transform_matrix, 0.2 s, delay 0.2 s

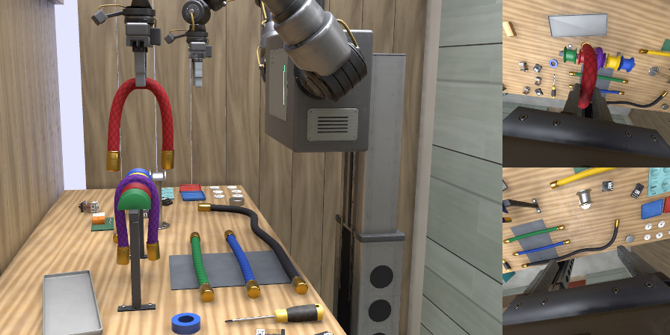R 307 -385 1264, 0 0 -100, 0 -100 0, 110. L 461 102 1282, 0 0 -100, -7 -100 0, 22. Base. Camera 419 1369 1317, -16 -97 -18, -99 16 1
right matrix: 1.000 0.000 0.000 0.307 0.000 -1.000 0.000 -0.385 0.000 0.000 -1.000 1.264; gripper: 0.110
left matrix: 0.997 -0.071 -0.004 0.461 -0.072 -0.997 -0.004 0.102 -0.004 0.004 -1.000 1.282; gripper: 0.022
base: 0.000 0.000 0.000

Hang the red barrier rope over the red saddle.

right matrix: 1.000 0.000 0.000 0.307 0.000 -1.000 0.001 -0.386 0.000 -0.001 -1.000 1.264
left matrix: 1.000 0.006 0.000 0.481 0.006 -1.000 -0.003 0.112 0.000 0.003 -1.000 1.283; gripper: 0.000
